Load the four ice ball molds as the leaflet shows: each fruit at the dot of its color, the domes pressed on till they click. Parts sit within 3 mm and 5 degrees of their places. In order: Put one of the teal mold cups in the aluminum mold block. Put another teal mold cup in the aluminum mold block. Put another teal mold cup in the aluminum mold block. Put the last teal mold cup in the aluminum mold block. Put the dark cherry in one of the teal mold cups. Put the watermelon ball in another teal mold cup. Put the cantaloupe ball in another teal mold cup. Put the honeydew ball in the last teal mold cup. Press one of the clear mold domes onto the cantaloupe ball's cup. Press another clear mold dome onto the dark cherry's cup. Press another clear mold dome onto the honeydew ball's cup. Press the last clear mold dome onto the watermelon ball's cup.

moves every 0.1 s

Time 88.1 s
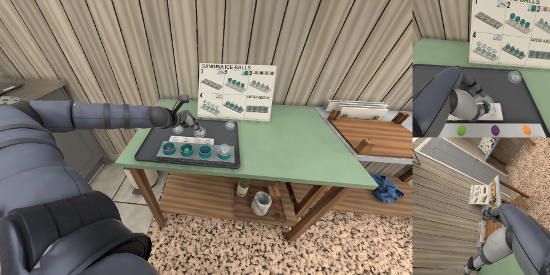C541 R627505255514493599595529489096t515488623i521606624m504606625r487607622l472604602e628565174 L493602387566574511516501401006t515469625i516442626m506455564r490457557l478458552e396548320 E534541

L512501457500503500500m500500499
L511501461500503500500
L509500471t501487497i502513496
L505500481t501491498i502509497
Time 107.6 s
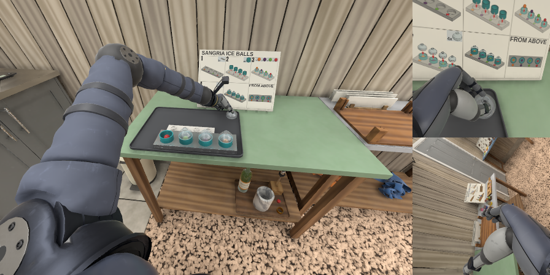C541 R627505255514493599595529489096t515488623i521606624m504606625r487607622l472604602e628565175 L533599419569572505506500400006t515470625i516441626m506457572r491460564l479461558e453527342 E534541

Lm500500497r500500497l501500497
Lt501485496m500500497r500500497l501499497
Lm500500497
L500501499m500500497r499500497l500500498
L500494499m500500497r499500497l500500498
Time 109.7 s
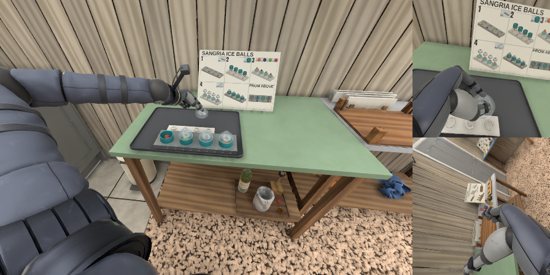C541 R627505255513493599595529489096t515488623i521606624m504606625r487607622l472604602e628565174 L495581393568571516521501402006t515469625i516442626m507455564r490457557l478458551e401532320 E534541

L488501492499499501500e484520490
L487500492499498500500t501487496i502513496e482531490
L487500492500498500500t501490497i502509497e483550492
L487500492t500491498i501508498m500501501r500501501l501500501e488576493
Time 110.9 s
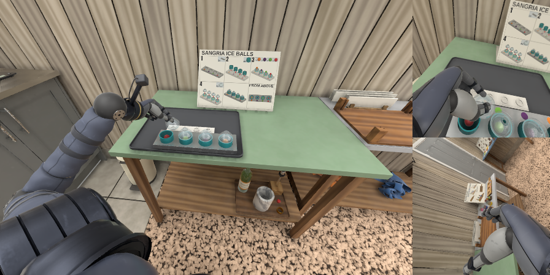C541 R627505255514493599595529489096t515488623i521606624m504606625r487607622l472604602e628565175 L465582373566572524533501406006t516469625i517442627m507455563r490457556l478458551e393597295 E534541

L481510487499498501500
L492512495
L498508499t501488497i502511496
Lt500492498i501508498
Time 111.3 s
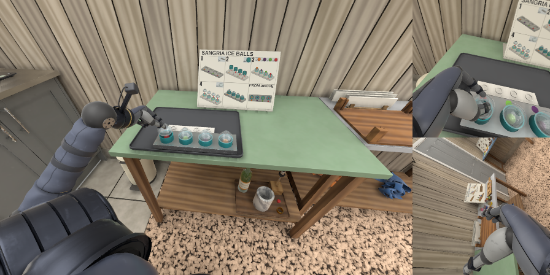C541 R627505255514493599595529489096t515488623i521606624m504606625r487607622l472604602e628565174 L460586370565572524535500406006t516469625i516442626m507455563r490457556l478458551e394602288 E534541

Lm500501502r500500502l501501501
Lt501492498r500501502l501501502
L500501500m500501503r500501502
L501505500r500501502l500500502
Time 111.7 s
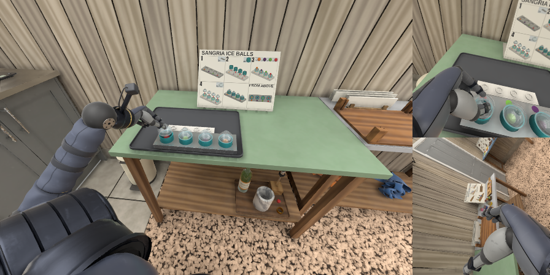C541 R627505255514493599595529489096t515488623i521606624m504606625r487607622l472604602e628565175 L460586370565572524535500406006t515469625i515441627m507456565r490458558l479459553e394602288 E534541

L501509500
L500511500
L500513500
L500515500t500491498
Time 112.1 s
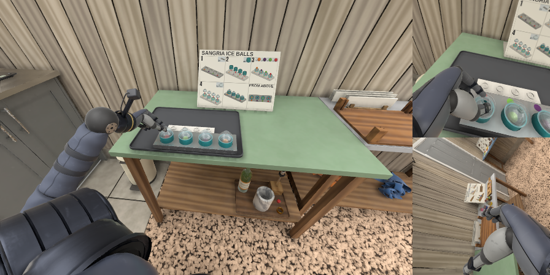C541 R627505255514493599595529489096t515488623i521606624m504606625r487607622l472604602e628565175 L460589370565572525535501406006t516470625i516442627m507456566r490459559l478459554e395604286 E534541

L501519500499500500500i502510497
Lt499489497i502512496m500500499r500499499l501500499
L502516501t498490497i501511496r500499498
L503509502r500500499
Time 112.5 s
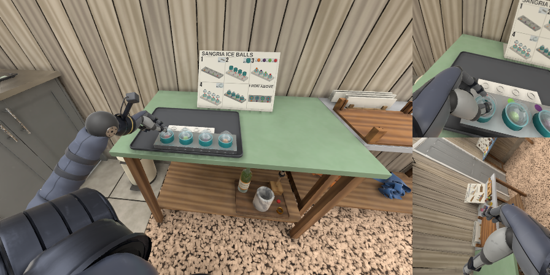C541 R627505255514492599595529489096t515488623i521606624m504606625r487607622l472604602e628565176 L459590371566571527535503406006t519469625i518441627m507456566r490458559l479459553e395606284 E534541

L503502502
L503495501t498489497i500512496m500500501r500500501
L502491500t499487497i501513496
L501492500t501487497m500500499r500500499
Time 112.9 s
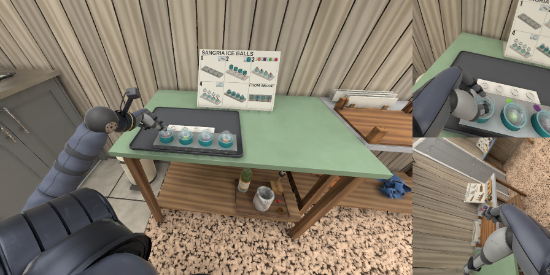C541 R627505255514493599595529489096t515488623i521606624m504606625r487607622l472604602e628564174 L460588370565572524535500406006t515470625i516442626m507456566r490458559l479459553e395604287 E534541

Lt502490498i502510497r500499498l500499499
Lt501492498i501508497r500500499
Lm500500501l500500501
Lt501492498r500501501
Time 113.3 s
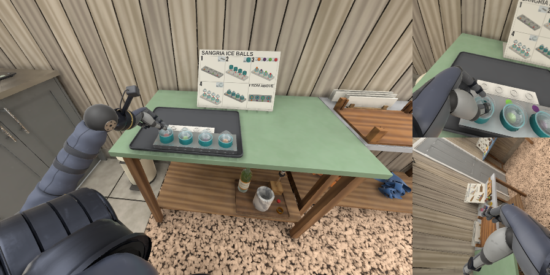C541 R627505255514493599595529489096t515488623i521606624m504606625r487607622l472604602e628565174 L460587370565572524535500406006t516470625i516442626m507456565r490458558l478459552e395603287 E534541

hold
hold
L499500500
hold
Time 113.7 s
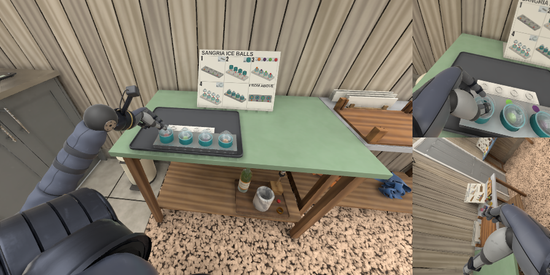C541 R627505255514493599595529489096t515488623i521606624m504606625r487607622l472604602e628565174 L460587370565572524535500406006t516470625i516442626m507456566r490458559l478459553e395603287 E534541

hold
L499503499
L498507499t501494498i501506498m500500501r500500501
L499506500t500498500i500502500m500500501r500500501
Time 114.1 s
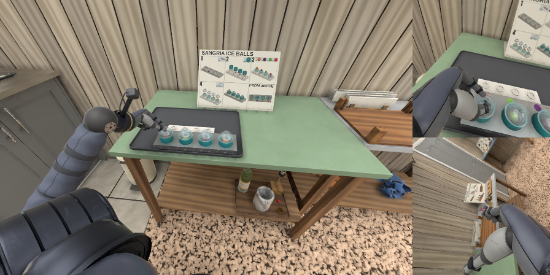C541 R627505255514493599595529489096t515488623i521606624m504606625r487607622l472604602e628565175 L459589370565572524535500406006t516470625i516441626m507456566r490458559l478459554e395605286 E534541

L500503500t500501500i500499500m500500499r500500499
Lt500502500i500498500m500500499r500500499
Lt500503500i500497500
Lt500504500i499495500
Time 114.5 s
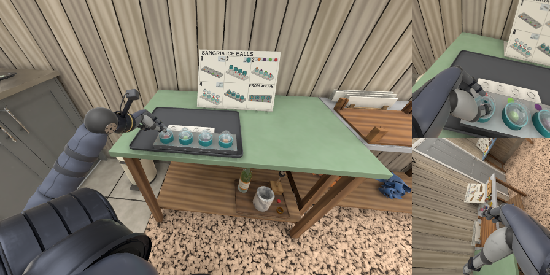C541 R627505255514493599595529489096t515488623i521606624m504606625r487607622l472604602e628565175 L459589370565572524535500406010t516473625i516439626m507456566r490458558l478459554e395605286 E534541

Lt500505499i499492499m500500502r500501503l500500502
Lt499502499r500501504
Lt499499499i500497499m499502505r500501504
L499499500r500500504l500500502e497497499
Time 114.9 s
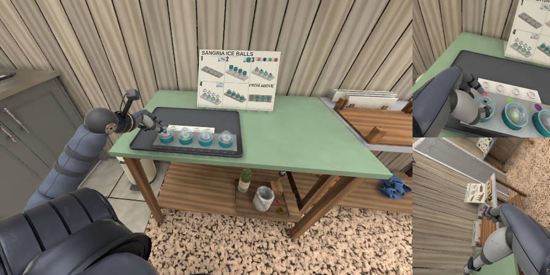C541 R627505255514493599595529489096t515488623i521606624m504606625r487607622l472604602e628565175 L459589370565572524535500406015t515475624i515432625m507457570r490460563l478459556e395605285 E534541

L498494499m499501504r500500502
L497487498t500505500i500495500r500500502
L495477495t500513500i500486500m500500502r500500502l501502503
L493470491t500521500i500479500m500499502
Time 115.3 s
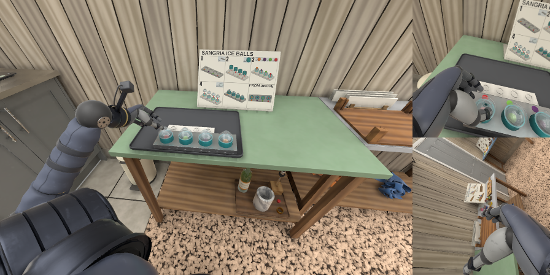C541 R627505255514493599595529489096t515488623i521606624m504606625r487607622l472604602e628565174 L457582368565572525535500406027t515482624i515423625m506458573r490460566l479460558e394602287 E534541

L493467483
L493466476
L493468475
L494473477
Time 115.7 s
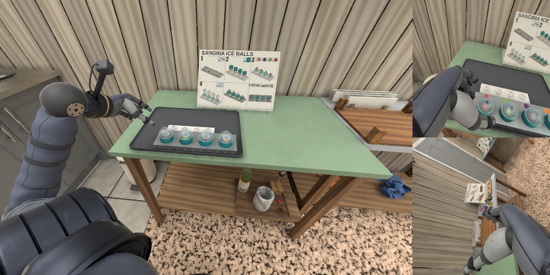C541 R627505255514493599595529489096t515488623i521606624m504606625r487607622l472604602e628565175 L454568358565572525535501406047t515496624i515411625m506457574r490460566l479461560e393598292 E534541

L496481482
L498487488
L499494495
L500498499
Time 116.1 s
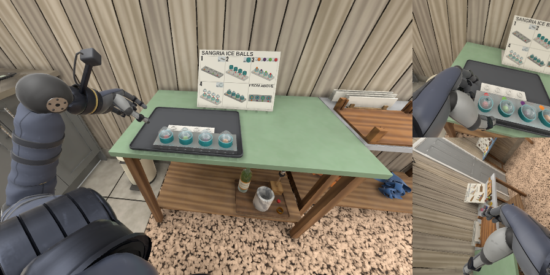C541 R627505255514493599595529489096t515488623i521606624m504606625r487607622l472604602e628565175 L453563354565572525535500406047t515496624i515411625m506457574r490460566l479461560e392596294 E534541

hold
hold
hold
hold
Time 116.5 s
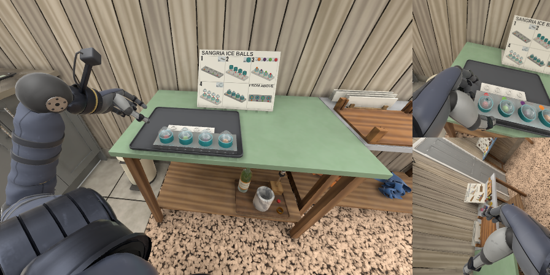C541 R627505255514493599595529489096t515488623i521606624m504606625r487607622l472604602e628565175 L453563354565572524535500406047t515496624i515411625m506457574r490460566l479461560e392596294 E534541

hold
hold
